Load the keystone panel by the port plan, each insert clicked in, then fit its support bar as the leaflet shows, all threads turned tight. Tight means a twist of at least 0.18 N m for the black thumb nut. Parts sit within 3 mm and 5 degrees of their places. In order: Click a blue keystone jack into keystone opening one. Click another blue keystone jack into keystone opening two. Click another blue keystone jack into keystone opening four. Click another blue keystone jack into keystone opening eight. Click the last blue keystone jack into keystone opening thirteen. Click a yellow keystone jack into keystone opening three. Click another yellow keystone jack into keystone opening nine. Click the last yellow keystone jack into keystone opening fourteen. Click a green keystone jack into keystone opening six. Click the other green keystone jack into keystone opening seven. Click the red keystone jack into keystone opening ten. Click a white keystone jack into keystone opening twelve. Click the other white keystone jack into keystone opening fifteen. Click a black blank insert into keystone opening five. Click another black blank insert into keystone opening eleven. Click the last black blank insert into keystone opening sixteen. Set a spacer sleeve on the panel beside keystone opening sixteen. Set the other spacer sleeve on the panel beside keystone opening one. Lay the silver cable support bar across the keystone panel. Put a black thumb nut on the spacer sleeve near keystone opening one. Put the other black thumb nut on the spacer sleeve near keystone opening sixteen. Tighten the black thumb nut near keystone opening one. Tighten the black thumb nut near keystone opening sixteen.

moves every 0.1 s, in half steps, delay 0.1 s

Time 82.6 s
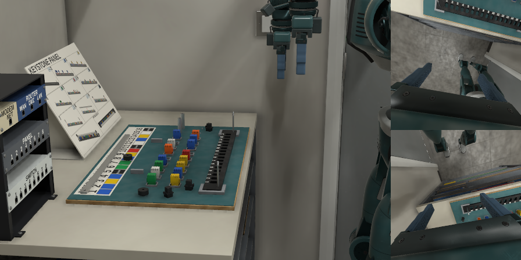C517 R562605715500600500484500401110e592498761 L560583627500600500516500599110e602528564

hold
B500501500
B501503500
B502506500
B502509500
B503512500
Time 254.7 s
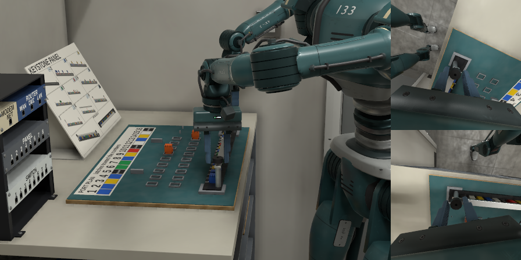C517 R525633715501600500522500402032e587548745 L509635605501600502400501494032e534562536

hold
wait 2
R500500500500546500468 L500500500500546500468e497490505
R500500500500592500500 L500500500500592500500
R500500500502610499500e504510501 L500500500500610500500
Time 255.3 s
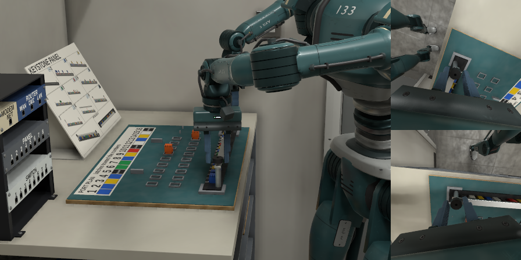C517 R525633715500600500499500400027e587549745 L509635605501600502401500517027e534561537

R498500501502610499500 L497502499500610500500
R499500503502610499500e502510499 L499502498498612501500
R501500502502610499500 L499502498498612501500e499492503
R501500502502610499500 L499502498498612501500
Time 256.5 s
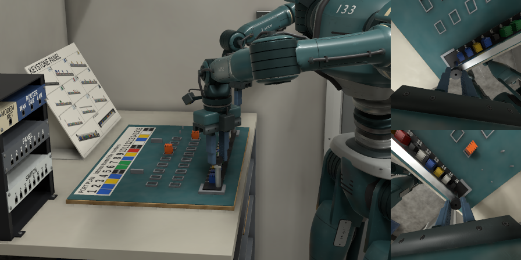C517 R525633715500600500438500579023e590556745 L509635605501600503589498546025e534559537

R501500502499610498500 L499500498498612501500
R500500500499610498500 L499500498499612503500
R500500500501610497500e504510499 L497500499499610503500e496494501
R500500500502612499500 L497500499499610503500
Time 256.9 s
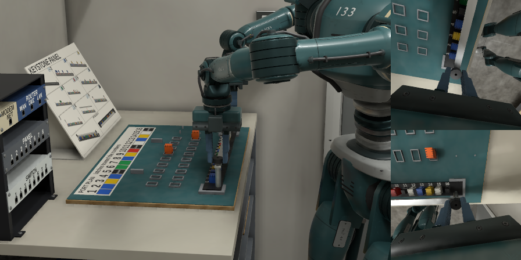C517 R525633715500600500515500599023e591558744 L509635605501600502594500465025e533558537

R500500500502612499500e506516498 L497500499499612503500
R500500500501610497500 L497500499499612503500
R500500500501610497500e502512499 L497500499501612502500
R502500499501610497500e501516497 L497500499501612502500
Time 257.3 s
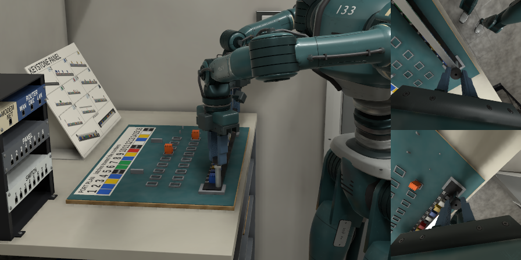C517 R525633715500600500583500556023e592561744 L509635605501600501538501407025e533558538

R502500499501610497500 L497500499500612500500
R499500498501610497500e499516498 L497500499500612500500e497494499
R499500498501610497500 L499500498500612500500
R499500498499610498500e503520497 L499500498501610502500
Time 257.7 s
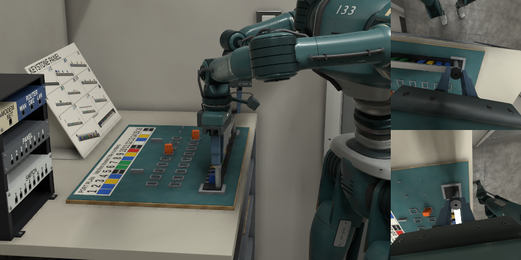C517 R525633715500600501597500477023e593565743 L509635605501600501457502410025e533557538

R499500498499602498500 L499500498501604502500
R499500498499564498500 L499500498500566500500
R499500498500524500500
hold
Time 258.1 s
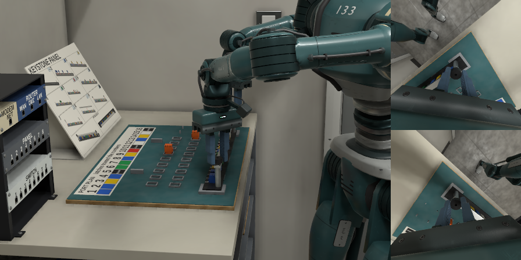C517 R525633715500600501568501427023e593567743 L509635605501600502413502450025e533558537

R499500498498500501500
L500500500498500501500
Le498492507
Re499506498
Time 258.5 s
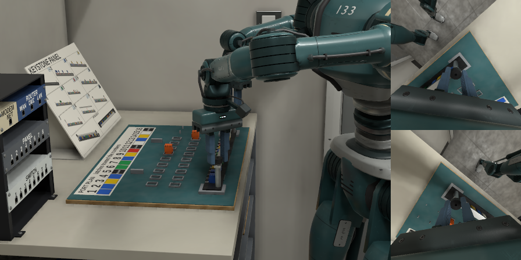C517 R525633715500600501567501426023e594566743 L509635605501600502413501450025e533557538

L499500498500500500500
hold
hold
R499500498497454499510 L500500500500454500510
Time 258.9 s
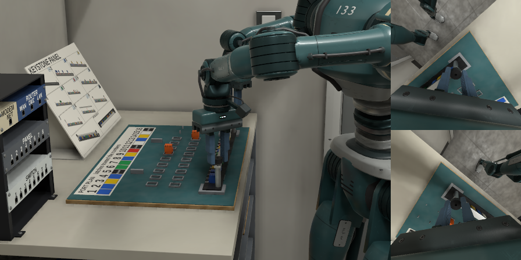C517 R525633715500600501567501426023e594567743 L509635605501600502413502450025e533557538

R499500498498408501509e497484503 L500500500500408500507e501498502
R500500500498392501500 L500500500500390500500
R501500502498390501500e496488501 L500500500500390500500
R501500502498390501500 L500500500500388500500
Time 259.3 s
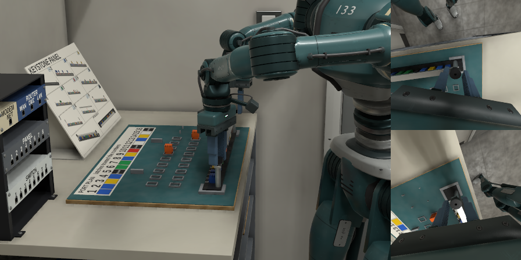C517 R525633715500600500600500491032e593564744 L509635605501600502470502405032e533557538

R500500500498390501500e499486503 L500500500500388500500e498498501
R500500500500390500500 L500500500500388500500
R498500501501390502500e494488502 L500500500500388500500
R500500500498390501500 L500500500500388500500
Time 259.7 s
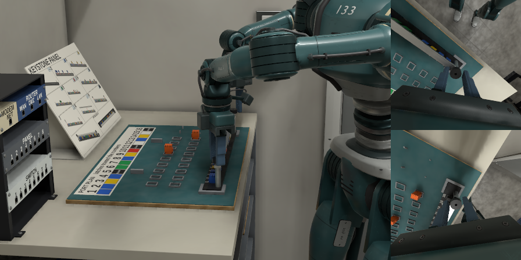C517 R525633715500600500574499567032e591560744 L509635605501600502551501414032e533557537

R502500499498390501500e498488501 L500500500500390500500e499502503
R500500500501390502500 L500500500500390500500
R500500500501390502500e496488501 L500500500500388500500
R500500500498388501500 L500500500500388500500e500500500
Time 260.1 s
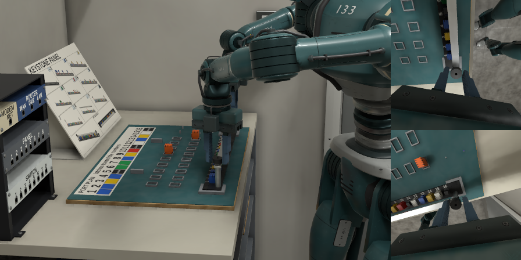C517 R525633715500600501502499600032e590557745 L509635605501600502598500479032e534558537

R500500500498388501500e496490501 L500500500500388500500
R500500500500390500500 L501500502500388500500
R500500500500390500500e496490501 L500500500500388500500e500500500
R500498500498390501500 L500500500500390500500
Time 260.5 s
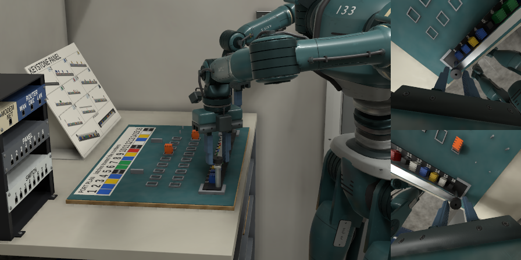C517 R525633715500600501427500569032e589555745 L509635605500600501581499559032e534558537

R501500502498390501500e500494500 L500500500500390500500
R501500502500390500500 L500500500500388500500
R500500500500390500500 L500500500500388500500
R499500498498390501500e496490501 L500500500500388500500e500502500
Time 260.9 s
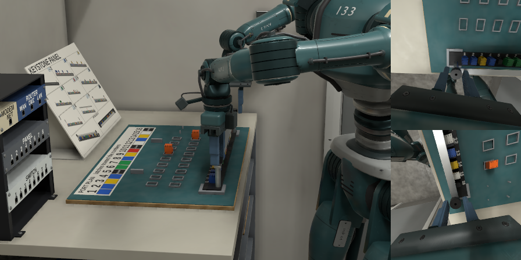C517 R525633715501600501400501493032e588552745 L509635605501600501511499599032e534560537

R500500500498390501500 L500500500500388500500
R501500502498390501500e498490501 L500500500500390500500
R500500500500390500500 L500500500500390500500
R500500500499390503500e498494501 L498500501501388502500e499502496
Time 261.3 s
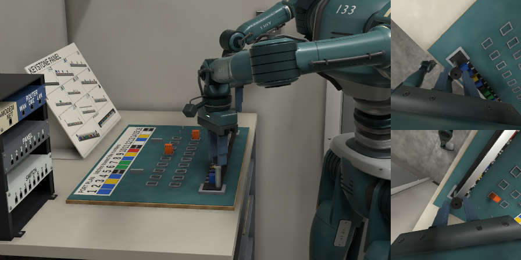C517 R525633715500600500437501422032e587550745 L509635605501600501434500576032e534561537

R500500500498390501500 L500500500501388502500
R500500500500390500500e496494499 L500500500500388500500e502502499
R500500500500398500500 L500500500502396499500
R500500500500434500500 L500500500500436500500
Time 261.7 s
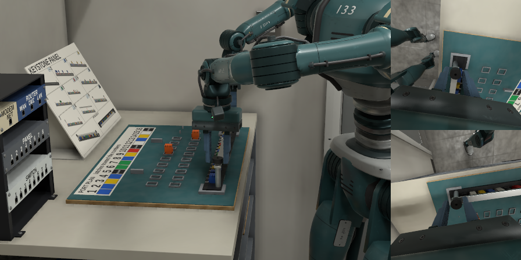C517 R525633715500600500512500401032e587548745 L509635605501600502400501504032e534561537

L500500500500476500500
hold
L500500500
R500500500500508500468 L500500500500510500468
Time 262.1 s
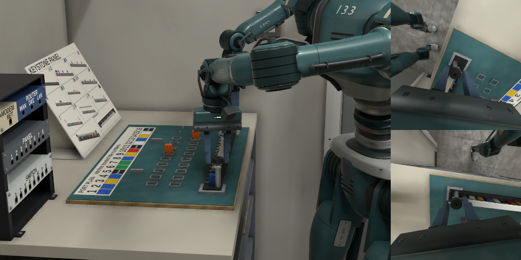C517 R525633715501600501522500403032e586548745 L509635605501600502400501493032e534562537

R500500500500546500500e506510500 L500500500500548500500
R500500500500586500500 L500500500500588500500
R500500500500606500500 L499500498500608500500e499492503
R499500503502610499500e504508501 L499500498500610500500
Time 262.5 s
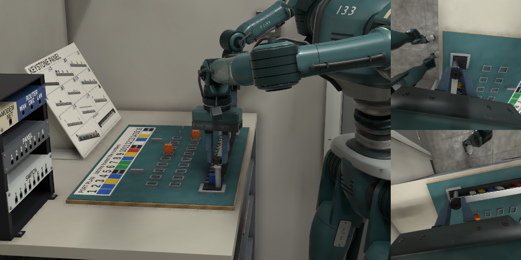C517 R525633715500600500470500405024e587549745 L509635605501600502411500546024e534561537

R499500503502610499500 L499500498498610501500
R499500503502612499500e506512500 L499500498498612501500e500492500
R499500503502612499500 L499500498500612500500
R501500502502610499500e506510500 L499500498500612500500
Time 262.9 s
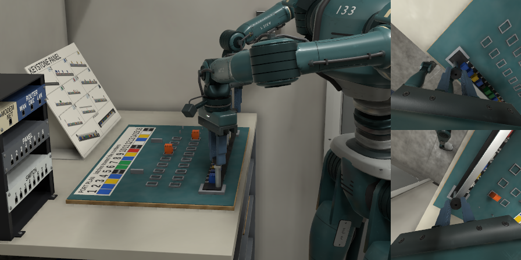C517 R525633715500600500409500458023e588551745 L509635605501600502474498597024e534560537

R501500502502610499500 L499500498498612501500
R501500502502610499500e506512500 L499500498498612501500e499492503
R501500502501610497500 L499500498500612500500
R501500502501610497500e504516501 L499500498500612500500
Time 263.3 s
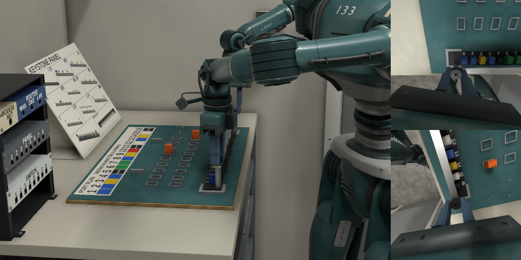C517 R525633715500600500407500537023e589553745 L509635605501600502554498584024e534559537

R501500502501610497500 L499500498498612501500
R501500502501610497500 L499500498499612503500e499488503
R501500502501612497500 L499500498499612503500
R500500500501612497500e502512499 L499500498498612501500
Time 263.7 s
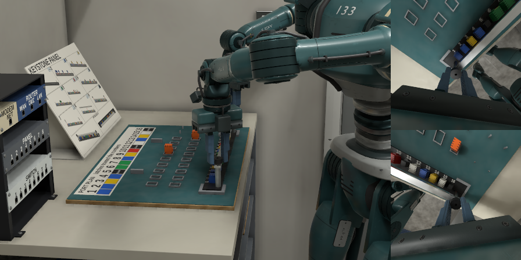C517 R525633715500600500465500593023e590556745 L509635605501600502599499516024e533558537

R500500500501610497500 L499500498498610501500
R500500500499610498500e504512499 L499500498499610503500
R500500500499610498500 L499500498501612502500
R500500500499610498500e506518498 L499500498500612500500
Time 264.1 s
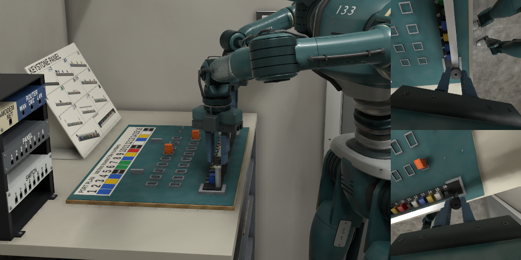C517 R525633715500600500544500590023e591558744 L509635605501600502579501438024e533558537

R500500500499610498500 L499500498500612500500e500494500
R500500500499610498500 L499500498500612500500
R500500500501610497500e506514500 L499500498500612500500
R500500500501610497500 L499500498500612500500
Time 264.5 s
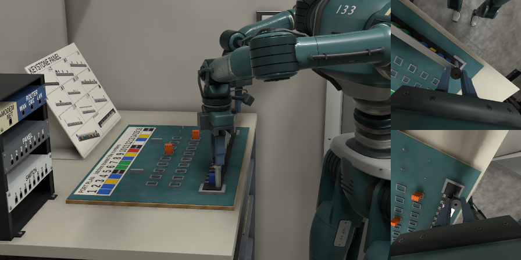C517 R525633715500600500596500529023e592562744 L509635605501600502507502400024e533558538

R500500500501610497500e504514499 L499500498501612502500e497494499
R500500500501610497500e506518498 L499500498501612502500
R500500500501610497500 L499500498498612501500
R500500500501604497500e501518497 L499500498498604501500
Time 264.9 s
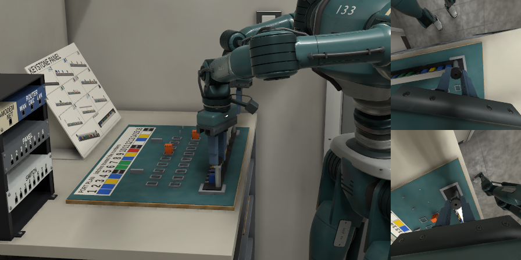C517 R525633715500600500586500449023e593566743 L509635605501600502431502428024e533557538

R500500500501566497500 L499500498498566501500
hold
hold
R500500500499500498500
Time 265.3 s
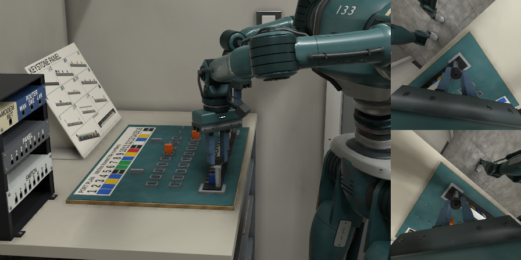C517 R525633715500600500568500427023e594567743 L509635605501600502413502451024e533557538

R500500500499492498510 L499500498500492500510
R500500500500454500509 L499500498500454500508
R500500500500414500500e495484504 L500500500499412503500e499496503
R502500499498394501500 L501500502499392503500
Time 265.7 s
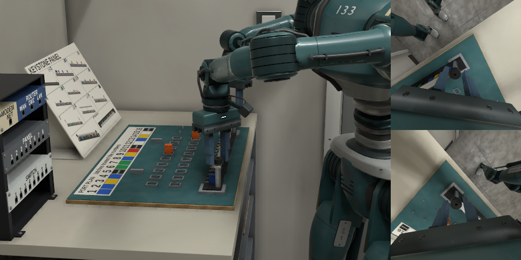C517 R525633715500600501588500453032e593565743 L509635605501600502434502425032e533557538

R500498500498390501500e494484502 L501500502500388500500
R500498500500390500500 L501500502502388499500
R500500500500390500500e494488502 L500500500500388500500e497498499
R500502500500390500500 L500500500500388500500
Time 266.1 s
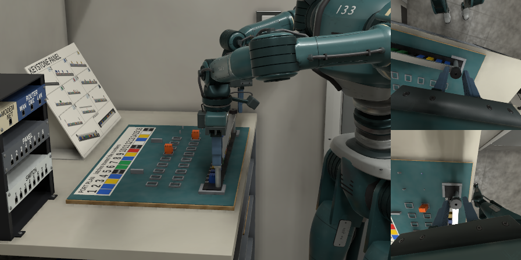C517 R525633715500600500595499532032e592562744 L509635605501600502511502401032e533557538

R500500500498390501500e494486502 L500500500500388500500
R500500500498390501500 L500500500500388500500
R500500500498390501500e498490501 L500500500500388500500e499500498
R500500500500390500500 L500500500500390500500
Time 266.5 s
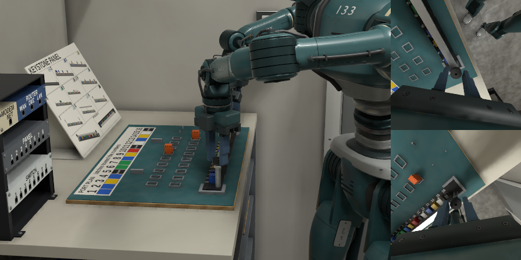C517 R525633715501600500541500591032e591559744 L509635605500600502581501442032e533558537

R500500500501390502500e498490501 L500500500500390500500e499498503
R500500500499390503500 L500500500500388500500
R500500500498390501500e496488501 L500498500500388500500
R500500500500390500500 L500500500500388500500
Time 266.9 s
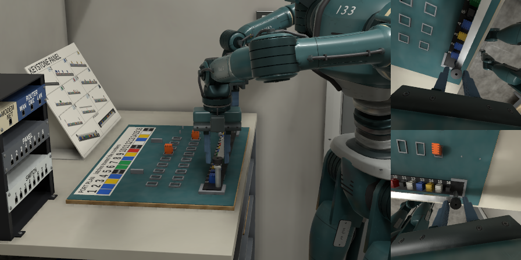C517 R525633715500600500461500592032e590556745 L509635605501600501598499520032e533558538

R500500500500390500500e496490501 L500500500500388500500
R500500500498390501500 L500500500500388500500e500500500
R500500500498390501500 L500500500500388500500
R501500502498390501500e498488501 L500500500500388500500
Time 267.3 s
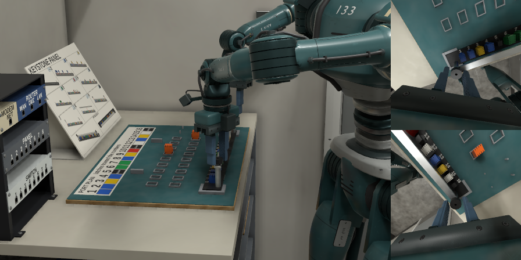C517 R525633715500600500406500534032e589553745 L509635605501600501550499586032e533559537

R500500500500390500500 L500500500500388500500
R500498500500390500500e498494501 L500500500501388502500e501500497
R500500500498390501500 L500500500501388502500
R500500500498390501500e498490501 L500500500502390499500
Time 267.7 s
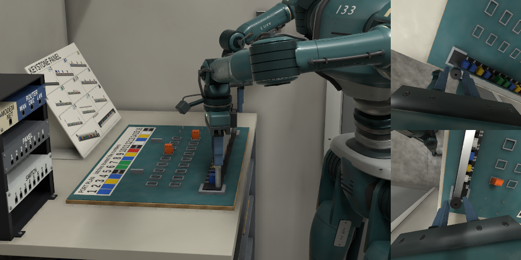C517 R525633715500600500411500454032e588551745 L509635605500600501470499595032e534559537

R500500500500390500500 L500500500502390499500
R500500500500390500500e497494499 L500500500500388500500e503502501
R500500500498390501500 L500500500500388500500
R500500500498390501500 L500500500500388500500
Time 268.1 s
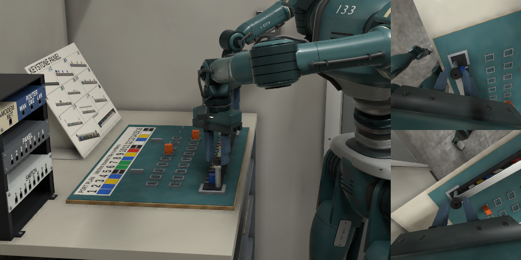C517 R525633715500600500473500404032e587549745 L509635605501600502409500542032e534561537

R500500500500398500500e497494499 L500500500500396500500e503502501
R500500500500436500500 L500500500500434500500
L500500500500476500500
R500500500500496500500
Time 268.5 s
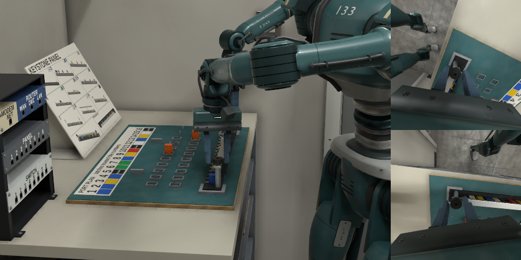C517 R525633715501600500522500402032e587548745 L509635605501600501400501493032e534561537

L500500500
hold
R500500500500508500468 L500500500500508500468
R500500500500546500500 L500500500500546500500
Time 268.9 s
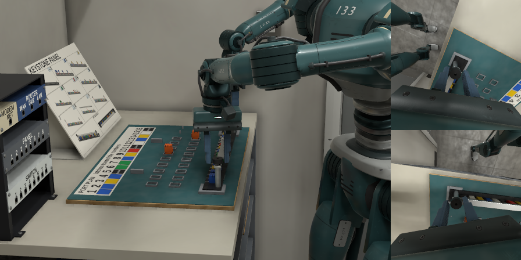C517 R525633715501600500520500402028e586548745 L509635605501600501400501495027e534561537

R500500500500588500500e506508500 L500500500500588500500
R501500502500606500500 L498500501500608500500
R501500502502610499500e506510500 L500500500500612500500e499490503
R501500502502610499500 L500500500500612500500
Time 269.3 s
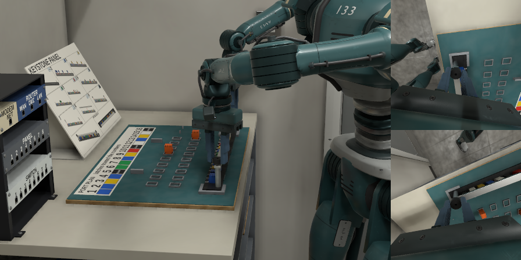C517 R525633715500600500450500413025e587550745 L509635605501600502422499563024e534560537

R501500502502610499500e506512500 L500500500500612500500
R501500502502610499500 L500500500500612500500
R501500502501610497500 L499500498500612500500
R501500502501610497500e502508499 L499500498500612500500e499492504
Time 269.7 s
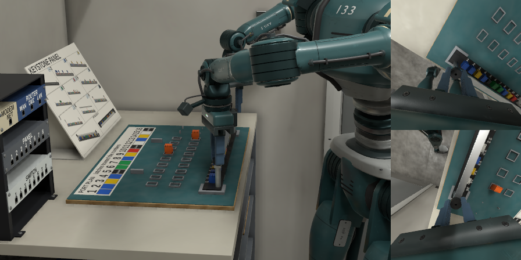C517 R525633715500600500403500477024e588551745 L509635605501600502495498600024e534560537

R501500502501612497500 L499500498500612500500
R501500502501610497500e504512501 L499500498501610502500
R501500502501610497500 L499500498501610502500
R501500502501610497500e504514501 L499500498498612501500
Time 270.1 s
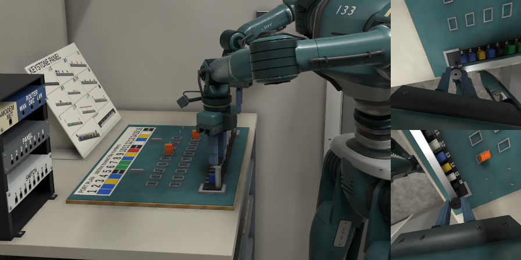C517 R525633715500600500417500556024e589554745 L509635605500600502570498572024e534559537

R501500502501610497500 L499500498498612501500
R503500501501610497500e502516499 L499500498498612501500e499490504
R503500501501610497500 L499500498498612501500
R500500500501610497500e500512500 L499500498498612501500
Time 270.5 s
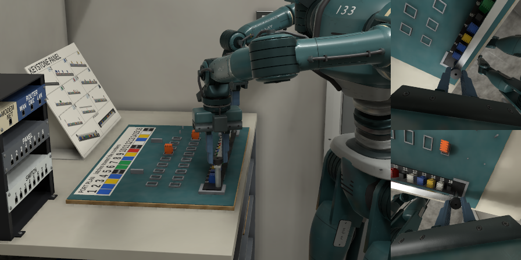C517 R525633715499600500485500599024e591557744 L509635605501600502600499496024e533558538

R500500500499610498500 L499500498499612503500
R500500500499610498500e508514499 L499500498500612500500
R500500500499610498500 L499500498500612500500
R500500500499612498500e506516498 L499500498500612500500e500492500
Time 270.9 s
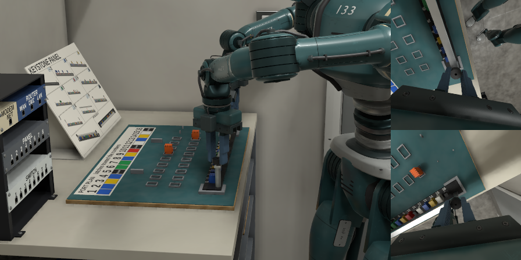C517 R525633715500600500562500579024e591559744 L509635605501600502564501423024e533558538

R500500500502612499500 L499500498500612500500
R500500500502610499500e506514498 L497500499499612503500
R500500500502610499500e503518497 L497500499501612502500
R500500500501610497500 L497500499500612500500
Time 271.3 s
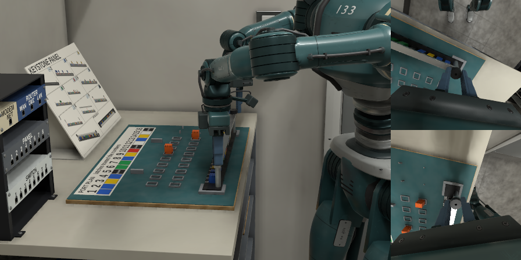C517 R525633715500600500600500508024e593563744 L509635605501600502486502401024e533557538

R500500500501610497500e501518497 L499500498500612500500e498496501
R500500500501610497500 L499500498500612500500
R500500500499602498500e503516497 L499500498500604500500
R500500500499564498500 L499500498498564501500
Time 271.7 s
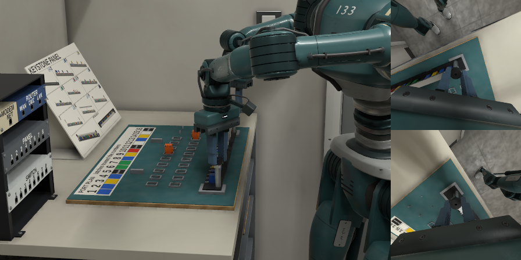C517 R525633715500600500575500434024e593566743 L509635605501600502419502442024e533557538

R500500500500524500500 L499500498499524503500
hold
L500500500500500500500
R500500500499500498500
